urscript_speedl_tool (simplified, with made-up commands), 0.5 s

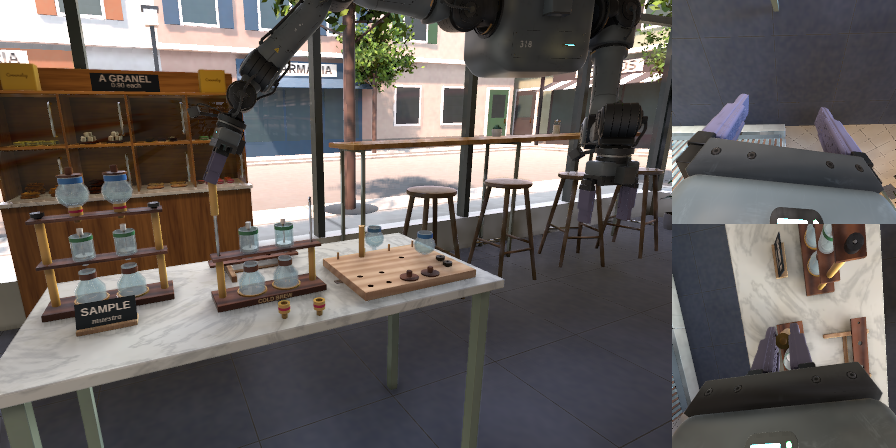R -308 125 961, -38 90 -18, -43 0 90, 18. L 602 214 865, 0 100 0, 98 0 21, 94. Base. Camera 1181, 0 25 97, 100 2 0

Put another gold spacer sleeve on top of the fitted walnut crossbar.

right: speedl(in_tool([-0.017, 0.000, 0.038, 0.00, 0.00, 0.00]), a=5)
right: rq_move(232)
left: speedl(in_tool([0.000, 0.000, 0.000, 0.00, 0.00, 0.00]), a=5)
left: rq_move(0)
set_base([0.000, 0.000, 0.000])
